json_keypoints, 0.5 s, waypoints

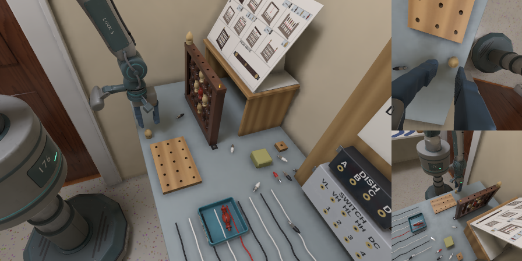R 446 173 77, -1 0 -100, -96 -28 1, 40. Camera 591 -421 690, 6 67 -74, 100 -6 4
{"arm": {"points": [447.1, 172.9, 197.1, 475.3, 181.6, 76.9, 417.2, 164.7, 77.3]}}

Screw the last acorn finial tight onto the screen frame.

{"arm": {"points": [442.3, 167.0, 187.9, 470.1, 175.2, 67.6, 412.7, 158.5, 68.1]}}
